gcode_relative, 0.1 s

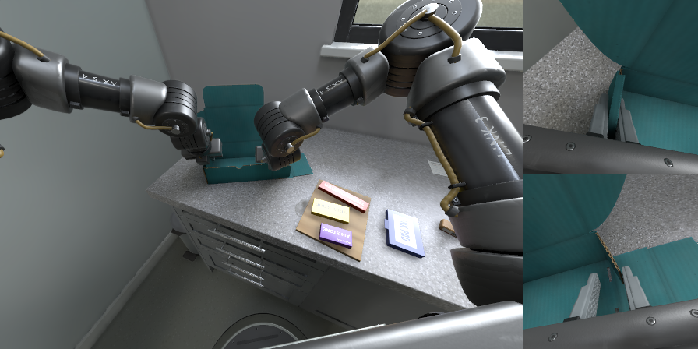R 607 -109 43, 76 -4 -65, -8 -100 -3, 32. L 636 103 35, 58 -1 -81, -3 -100 0, 9. Base. Head -8 44. Camera 130 -10 423, 71 -10 -69, -14 -99 0

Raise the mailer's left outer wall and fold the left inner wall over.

T1 G91 G1 X-5.3 Y-7.1 Z9.4 A3.9 B3.1 C-3.4 S54.0
T2 G91 G1 X0.0 Y0.0 Z0.0 A0.0 B0.0 C0.0 S4.1
